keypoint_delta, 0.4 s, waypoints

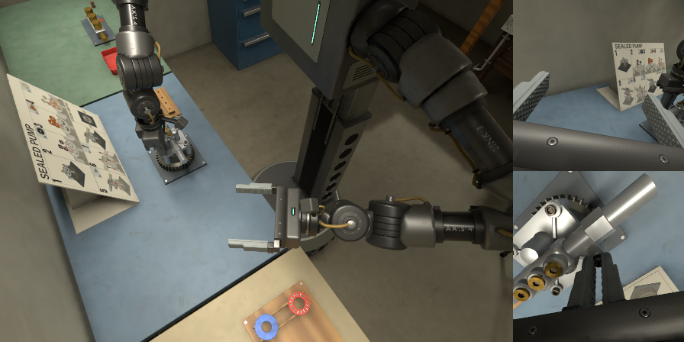R -271 749 548, 0 100 0, 11 0 -99, 9. L -29 564 256, -99 7 8, 8 5 100, 110. Base. Camera 868, 1 84 54, 100 -1 0

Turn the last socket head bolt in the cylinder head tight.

R500500500510500490490500509 L500500500 B500500500
